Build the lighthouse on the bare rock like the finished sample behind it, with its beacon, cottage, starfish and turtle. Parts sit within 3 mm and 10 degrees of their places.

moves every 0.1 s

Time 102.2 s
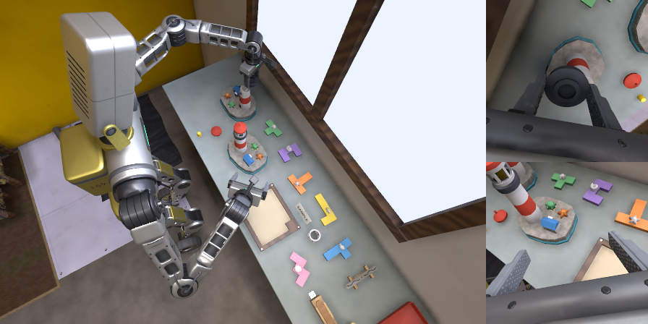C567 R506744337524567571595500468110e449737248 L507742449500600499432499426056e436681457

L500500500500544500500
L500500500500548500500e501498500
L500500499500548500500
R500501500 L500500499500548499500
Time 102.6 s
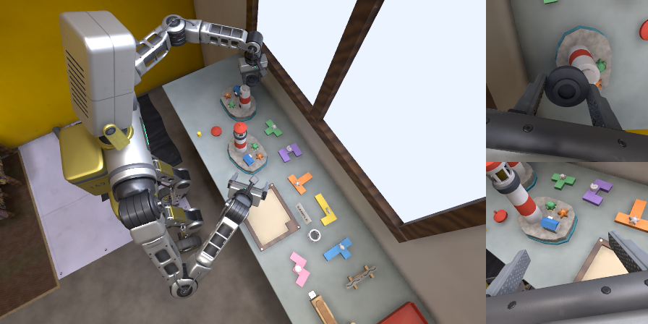C567 R506744337524567571595500468110e449736248 L507742449500600500401500487056e436681457

L500501500500549499500
L500500501500549500500
L500499500500548500500
L500499499500548500500
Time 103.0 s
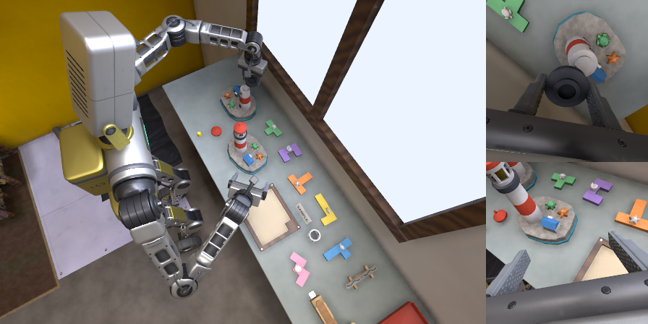C567 R506745337524567571595500468110e449737248 L507742449500600500416500555056e436682457

L500500500500547500500
L500500500500541500500
L500500500500531500500
L500500500500518500500
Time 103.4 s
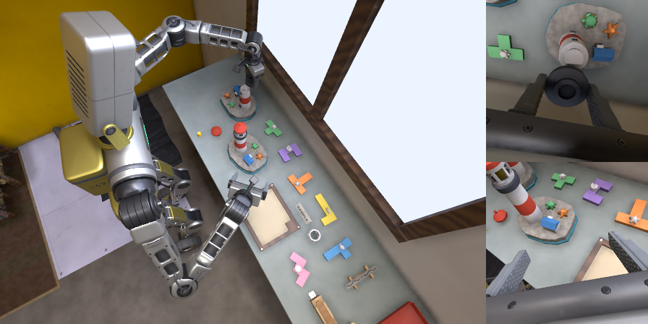C567 R506745337524567571595500468110e449737248 L507742449500600500456500590056e436682457

hold
hold
hold
L487502494
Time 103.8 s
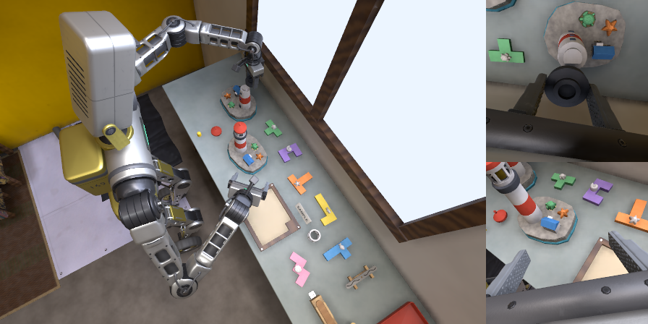C567 R506745337524567571595500468110e449737248 L507742448500600500458500591056e436682457

L476505489501500500500
L479509492
L491512496
L498512499e499500501
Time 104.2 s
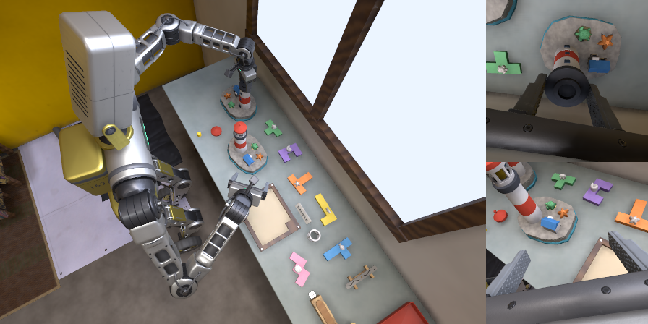C567 R506745337524567571595500468110e449737248 L500747446500600501458499591056e430683461

L499508500
L500505500
L500504500
L500504500
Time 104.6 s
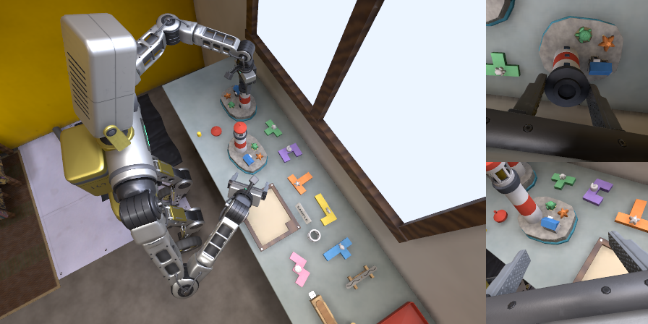C567 R506744337524567571595500468110e450738248 L500749446500600501458499591056e430683461

hold
hold
L500501500500500500514
hold
hold
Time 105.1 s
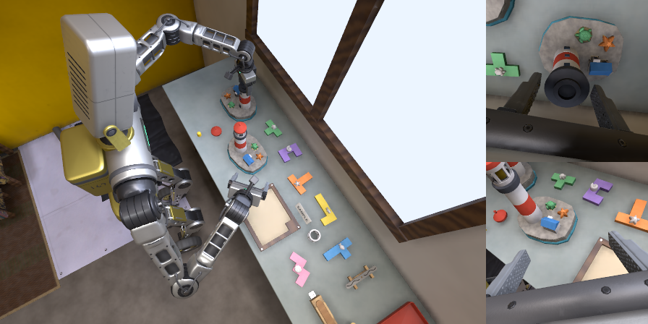C567 R506745337524567571595500468110e450738248 L500749446500600501458499591070e430683461

hold
hold
hold
L508488503
L513477505498498499467
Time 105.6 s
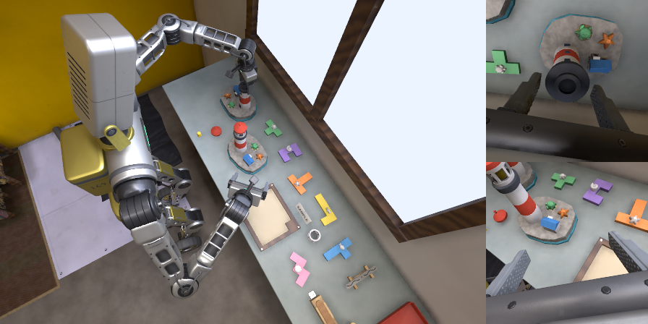C567 R506745337524567571595500468110e450738248 L502746446500600500458500591070e431683460

L500480498496492498500
L481492491495485497500
L471498486494482497500
L469499484493481498500
